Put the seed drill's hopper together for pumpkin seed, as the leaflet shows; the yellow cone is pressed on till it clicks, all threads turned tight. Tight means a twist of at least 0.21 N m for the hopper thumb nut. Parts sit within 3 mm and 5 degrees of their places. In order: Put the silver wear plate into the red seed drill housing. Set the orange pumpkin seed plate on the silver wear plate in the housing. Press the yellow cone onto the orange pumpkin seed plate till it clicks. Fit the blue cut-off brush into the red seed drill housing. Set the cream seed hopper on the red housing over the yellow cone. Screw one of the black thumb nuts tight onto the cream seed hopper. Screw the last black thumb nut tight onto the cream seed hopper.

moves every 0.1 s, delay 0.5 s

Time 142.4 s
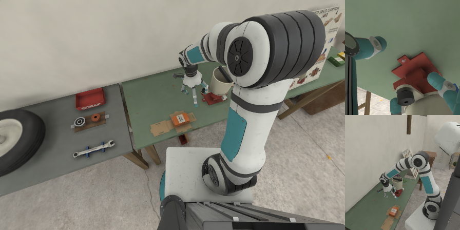C561 R534657380525597507592474531088t500455647i613463629m526536647r450545646l387463629e538535297

R497500492r532494495
R491500494r527493494
R486500498r524492494
R484500503
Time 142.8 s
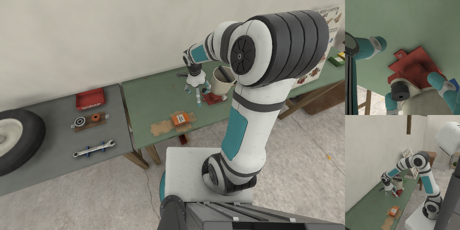C561 R539657380525596507592474530079t500455647i613463629m526536647r457530645l387463629e540534297

R485500510
R490499515
R498500514r503503501
R504499512r487509505
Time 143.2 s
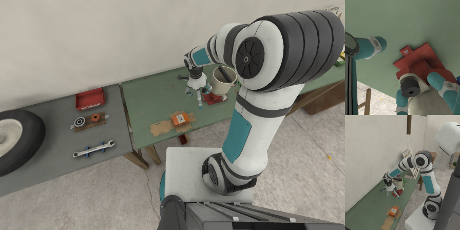C561 R539657376525596508591474531074t500455647i613463629m526536647r474537646l387463629e540533293

R509499509r483510506
R513498505r484508504
R515499498r492506502
R515500492r490506502
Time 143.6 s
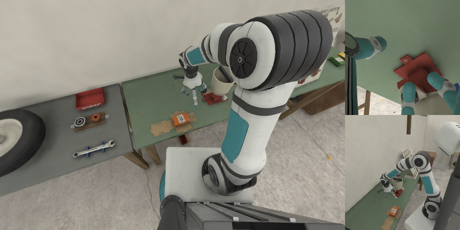C561 R533657378525596508591474531062t500455647i613463629m526536647r494527640l387463629e538534295

R512500487r490505502
R506500484r488503502
R499500483r488500501
R492499486r490496500
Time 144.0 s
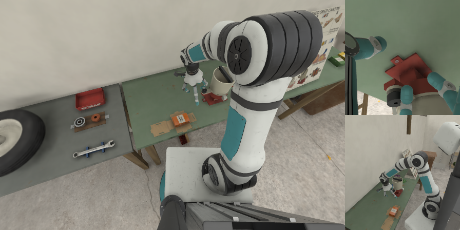C561 R536657383525597508591474532068t500455647i613463629m526536647r484533645l387463629e539535297

R487499492r494492499
R485500498r496489499
R487500505r501490499
R491499510r503490499
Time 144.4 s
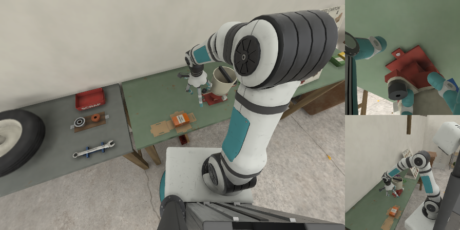C561 R540657379524597509591474532076t500455647i613463629m526536647r478544647l387463629e540534294

R497499512r504493499
R503499513r505496499
R510499510r507500500
R515500507r509505501
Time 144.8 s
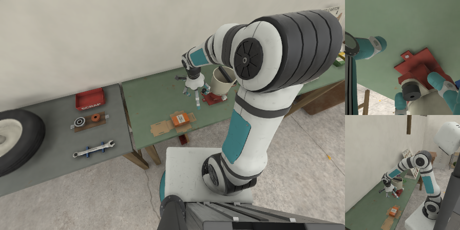C561 R536657376525597509591474532079t500455647i613463629m526536647r464540647l387463629e539533293

R517501501r507512502
R518502494r504519504
R515502488r498524507
R511503484r490528509
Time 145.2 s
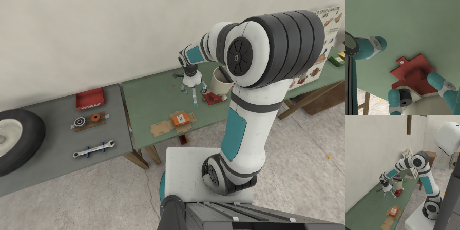C561 R534657381525597508591474531073t500455647i613463629m526536647r464526645l387463629e538535297

R504504482r482529509
R499504482r474528509
R498504485r468520506
Rr472506502
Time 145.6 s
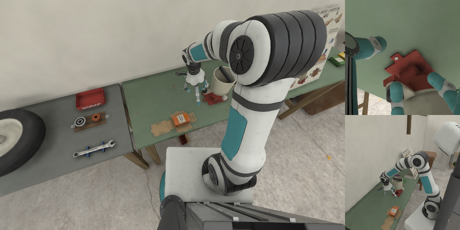C561 R538656382525596508591474531059t500455647i613463629m526536647r482516639l387463629e540535297

Rr490496500
Rr504487499
Rr509484499
Rr509487499
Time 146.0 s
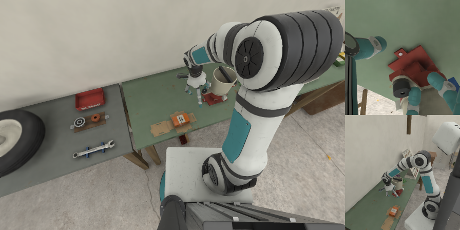C561 R539656377525596509591473533077t500455647i613463629m526536647r490548645l387463629e540533292

R500499499r506492499
R494499500r506492499
R488499501r507491499
R487499506r509491498
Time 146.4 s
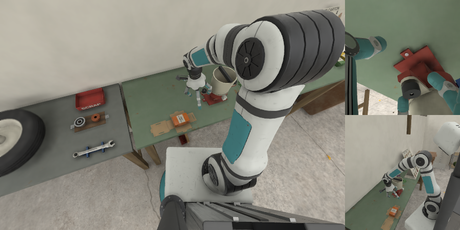C561 R538657376525597509591474532084t500455647i613463629m526536647r465550648l387463629e540533292

R489499511r511491498
R496499514r511493498
R503499514
R510500511r506502500
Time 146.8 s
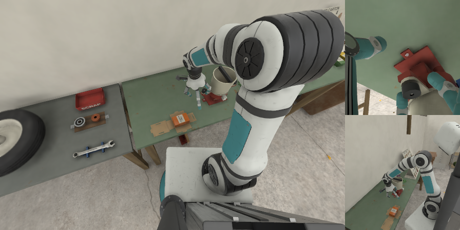C561 R537657376525597508591474532079t500455647i613463629m526536647r468542647l387463629e540533293

R515500507r503507501
R519500501r501511502
R520501495r496513503
R519501486r492513503
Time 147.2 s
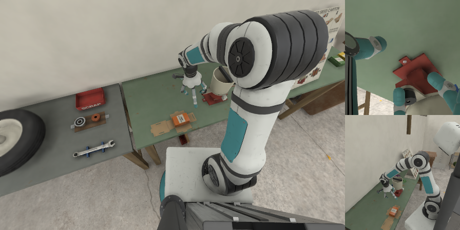C561 R533657379525597508591474531070t500455647i613463629m526536647r472529645l387463629e538534296

R515500480r489510503
R508499485r491506502
R503499495r495500501
Rr498496500
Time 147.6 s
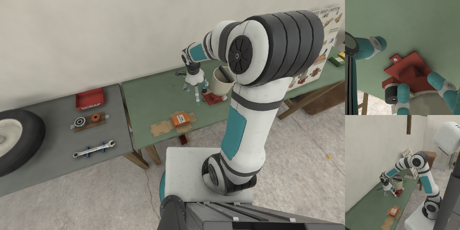C561 R538656383525597508591474532065t500455647i613463629m526536647r484528643l387463629e540535297

hold
R500499499
R496498500
R492498502
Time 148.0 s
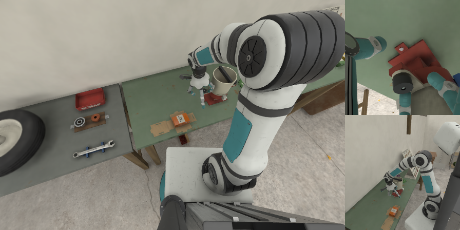C561 R543657377524597509591474532075t500455647i613463629m526536647r475541647l387463629e541533293

R490499498
R488499493r502498499
R486499494r503494499
R485499499r505490498
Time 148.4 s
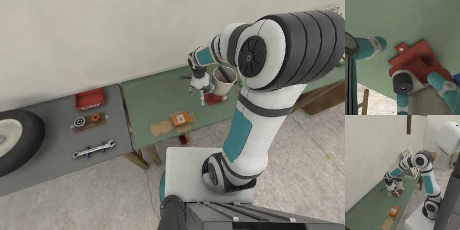C561 R543657377525597508591474532074t500455647i613463629m526536647r473538647l387463629e541533293

R486499505r508488498
R489498511r512488497
R495498515r512490497
R503499515r511495498
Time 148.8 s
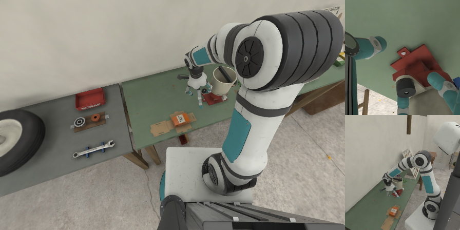C561 R539657376525597508591474532079t500455647i613463629m526536647r470544648l387463629e540533293

R511500511r508501500
R515500506r504505501
R518500500r502509502
R519500494r498511503
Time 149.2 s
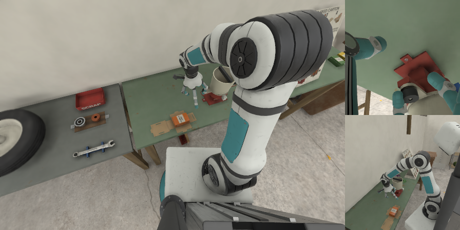C561 R534657378525597508591474531075t500455647i613463629m526536647r466533646l387463629e538534295

R518500486r494511504
R514499481r493510503
R508499485r494507502
Rr494501501
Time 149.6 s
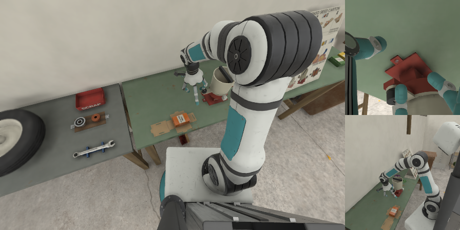C561 R536656383525597508591474532065t500455647i613463629m526536647r481526643l387463629e539535298

Rr496497500
Rr497495499
Rt500502500m499499500r500496499
R502498498t500505500m497496500r503494499
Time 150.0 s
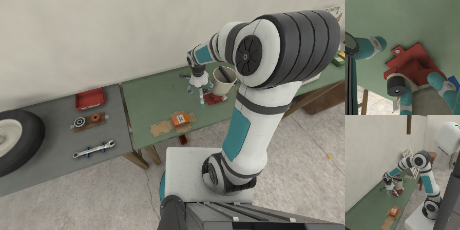C561 R543657378524597508591474532073t500455647i613463629m526536647r479538647l387463629e541533294

R503498498500501499500t500505500
R504498498t500505500m497496500r503496500
R503498498501500499500t500505500m497496500r503496500
R504497497501500498500t500505500m497496500
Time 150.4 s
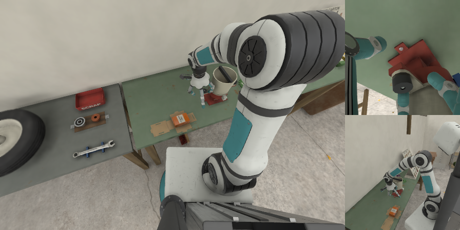C561 R543657377525597508591474532075t500455647i613463629m526536647r473538647l387463629e542533293

R504497497501500498500t500505500m497496500r503496500
R503497497t500505500m497496500r503496500
R503497497501500499500t500505500m497496500
R504497497501500498500t500505500m497496500r503496500
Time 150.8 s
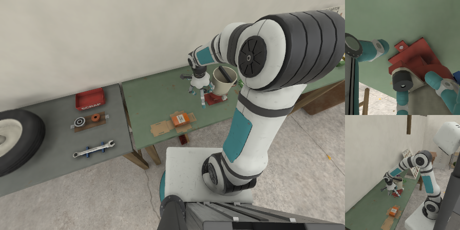C561 R544656377526596508591473531064t500460647i613463629m524532647r476533646l387463629e542533293

R504497498500499498500t500505500m497496500r503496500
R503498498499495498500t500505500m497496500r503496500
R503498498499489498500t500505500m497496500r503496500
R504498498498485499500t500505500m497496500r503496500
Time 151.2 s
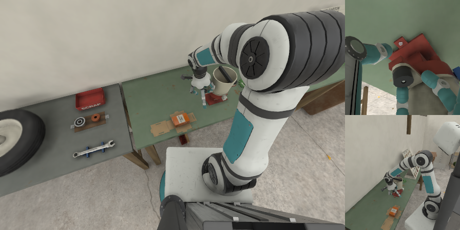C561 R545656376528596509591471531053t500466647i613463629m521528647r479529646l387463629e542532292

R504499498498483499500t500505500m497496500r503496500
R503499499498484500500t500505500m497496500r503496500
R503499499497487501500t500505500m497496500r503496500
R503499499497493501500t500505500m497496500r503496500
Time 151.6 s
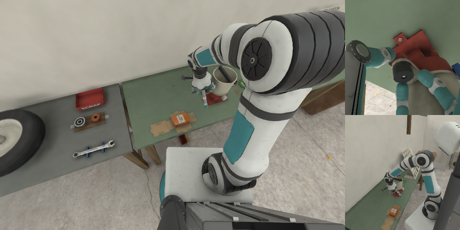C561 R546655376530595510589468534042t500473647i613463629m517523647r482525646l387463629e542532291

R503499500499497502500t500500499m496496500r503496500
Rt500500499m499499499r502498500
Rt500517491i497501502m492489493r508490493l502501502
Rt500531480i494502505m486480484r514481485l506502505
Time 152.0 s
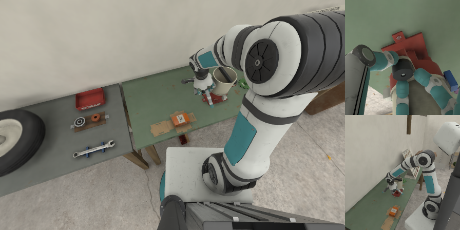C561 R547654376529595515577468555030t500479647i613463629m514519647r485520647l387463629e542531288

R501499499500502500500t500539470i494502505m480473476r519474477
R502499500501510500500i494502505m481473476l506502505
R502499500502518501500t500535472i494502505l506502505
R502498500503521501500i494502505r517473477l506502505
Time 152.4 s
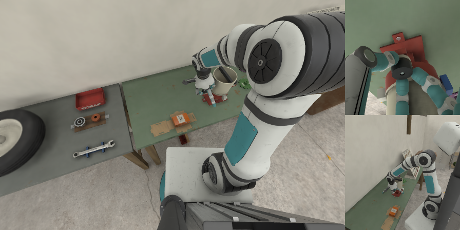C561 R548654376525596514574471561026t500478647i613463629m512516647r487517647l387463629e543531288

R502498501504522501500i494502504r515472477l506502504
R501498501504522501500i494502504m477475476r512471478l506502504
R501498502504522500500i494502504l506502504
R502498502504523500500i493502504r511470478l507502504
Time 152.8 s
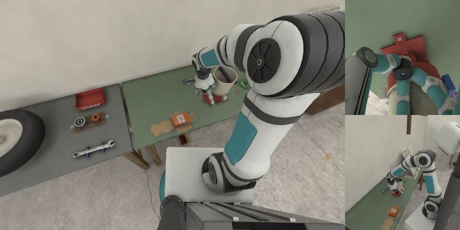C561 R548655376526596513578472556022t500482646i607465634m511515646r490517646l393465634e543531289

R502498502505523500500t501534473i493502504m475476475r510470478l507502504
R502498501505523500500
R502498501504522499500t501534473i496502502r510469478l505502502
R502498501502514499500
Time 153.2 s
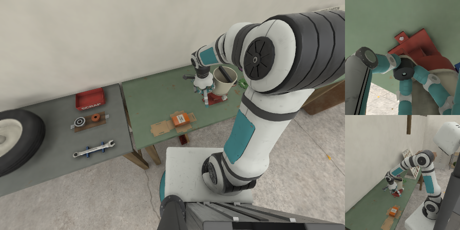C561 R548655376527596508592472528022t500482645i600468639m515514646r493518645l400467639e543532291

R502498501
Rt501534474i498500501m474476475r509468478
Rt501534474r508468478
R501499499500500500500t502534474
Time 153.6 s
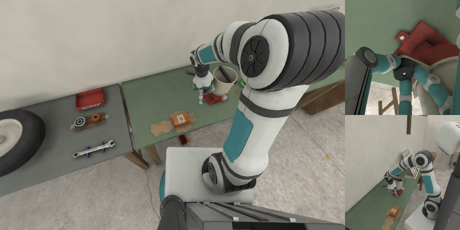C561 R548655376528596504596472496022t500482645i592470644m515514646r493518645l407470643e542533293

Rt502534474
Rt502534474m473476474
Rt502534474r507467477
Rt502530479m477478478r506471481
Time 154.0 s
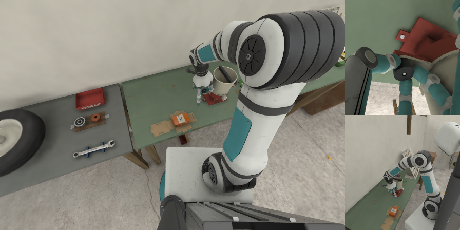C561 R548655376529596502595472486022t500482645i590471645m515514646r493518645l411471645e542533294

R502499500501499499500t501513493m489490493r504488494
R503498500501497499500t500499500m500500501r501500500
R502498500500493499500m501500500r500501500
R501499500499488498500m500501500
R500499500498484497500t500501499m500501499r499501499
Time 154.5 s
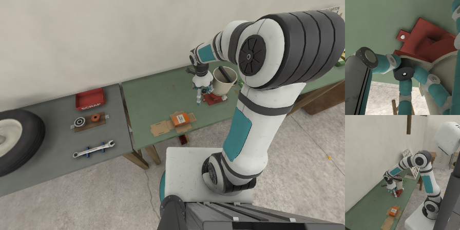C561 R548655376528596501595472487022t500483645i589471645m514514646r493518645l411471645e542533294

R499499499498482497500t500499499i502500499m501502499r499501499l498499499
R499499498498477497500t500495499i507498496m503505499r496504500l493498497
R500499498497471496500t500493500i513496492m502506499r494503500l488496493
R501499498496468496500t500495501i515495490m500505500r493503500l487496492
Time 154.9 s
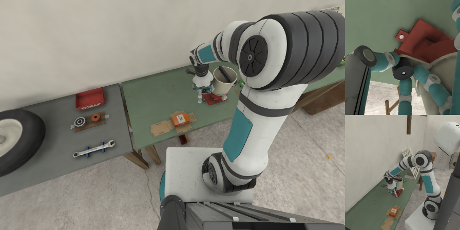C561 R548654376529596504596471496026t500479646i589471645m516515647r492519646l411471645e542533293

R501500498495469497500i513496491r496500500l487496491
R501499498496479499500i510497493r499499501l490497493
R501499498499492500500i507498495l492498494
R502499499500499500500i505498496l494498495
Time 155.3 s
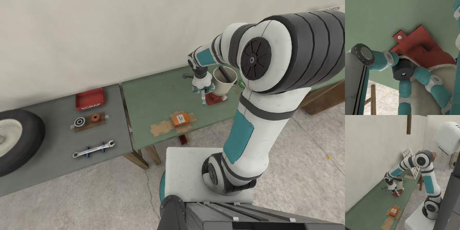C561 R547654376531594510591467527032t500477645i592470644m517518646r489522646l407470643e542532291

Ri504499496l495498496
Rt500501500i503499497r501499500
R501499499500500501500t500504500m497497500r502496500
R502499500499500502500t500505500r503495500
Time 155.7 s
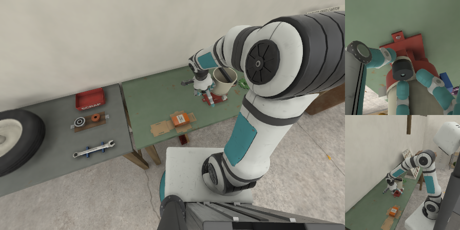C561 R547654376530594516573467560039t500473646i607465634m516522646r484523646l393465634e542531288

R503499500498500503500t500505500m497496500r503495500
R503499500498500503500t500505500m497496500r503495499
R503499499499500502500t500505500m497496500r503495499
Rt500499500m497496500r501499500
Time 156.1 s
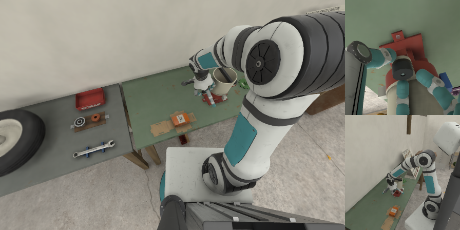C561 R547655376530594516573467560037t500474646i612464630m516522646r485522647l387463629e542531288

Rt500499499m497496500
Rt500507497m498497498r503496498
R501500499501507501500t500523488i498501502m491487491r511485490l503501502
R501500499502516502500t500534477i496501504m484477481r518476480l506502505
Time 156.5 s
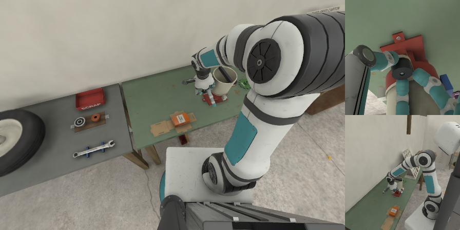C561 R548654376526596514574471561027t500478647i612464629m513518647r488517647l387463629e543531288

R501499500503521501500t500537471i494502505m481473476r520471475l506502505
R501499500503522501500t500535472i494502505m479474475r517470475l506502505
R501499501504522501500t500534473i494502505l506502505
R501498502504522501500i494502505m475476475r512468476l506502505
R501498502504522500500t500533474i494502504r510467476l506502504
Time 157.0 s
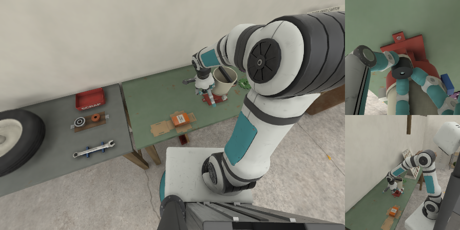C561 R548654376526596513577471557023t500480647i612464629m511516647r489516647l388463630e543531288

R501498503504523500500i494502504m472477474l506502504
R502498503505523500500t501533474i494502504r508466476l506502504
R502498501504522500500t501533475i493502504m472479475r508465475l507502504
R502498499503515500500t501532476i493502504m474481477r508463474
